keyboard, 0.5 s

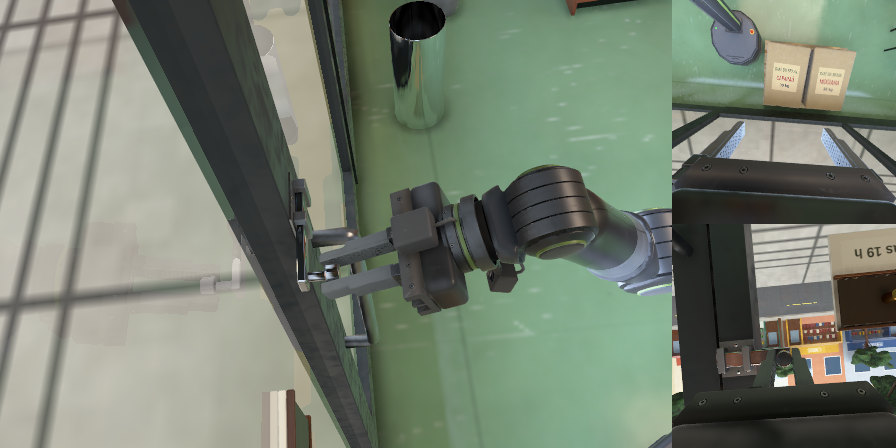R -72 558 282, -94 32 -7, 7 -1 -100, 22. L 385 548 -427, 0 100 0, 5 0 -100, 110. Camera 2058, -11 85 52, 99 13 0

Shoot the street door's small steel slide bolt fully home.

R> a3 w23 x22 L> f1 s2
